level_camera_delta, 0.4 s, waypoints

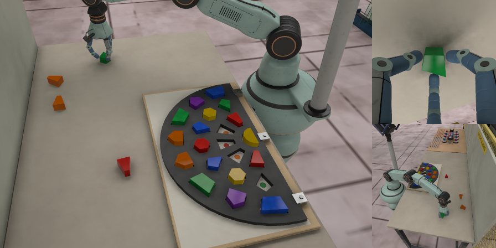R -322 710 1164, 0 100 0, -63 0 77, 41, tips 0 -28 147, 25 15 146, -24 14 147. Base. Camera 742, 2 69 73, 100 -2 0

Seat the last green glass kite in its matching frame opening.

R500502500500502500479t500505499i496498499m505497499 B500499500
